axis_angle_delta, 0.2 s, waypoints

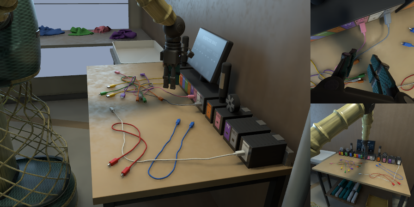R 790 -316 98, 0 0 -100, -48 -88 0, 42. Base. Camera 564 -1402 523, 13 89 -43, 99 -14 2

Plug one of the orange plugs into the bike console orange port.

position: -2.5 2.7 -0.5; rotation: 0.00 0.02 -1.00 21.5; gripper: 5.3
base: 0.0 0.0 0.0
